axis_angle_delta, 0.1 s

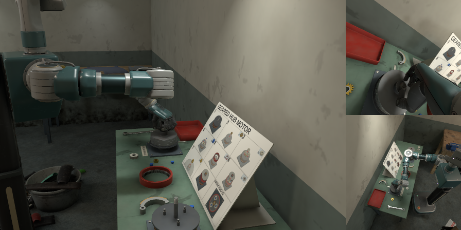R 541 -14 92, 1 1 -100, 76 -65 0, 14, tips 18 26 106, 18 67 107, 6 43 74, -10 41 66, -21 39 59. Base. Camera -41 -1104 585, 47 82 -32, 87 -50 1

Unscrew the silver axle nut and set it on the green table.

position: -0.2 0.2 -0.2; rotation: -0.01 0.03 -1.00 28.5; gripper: 1.4; thumb: 0.0 -0.1 0.0; index: 0.0 0.0 0.0; middle: 0.0 0.0 -0.1; ring: 0.0 0.0 0.0; little: 0.0 0.0 0.0
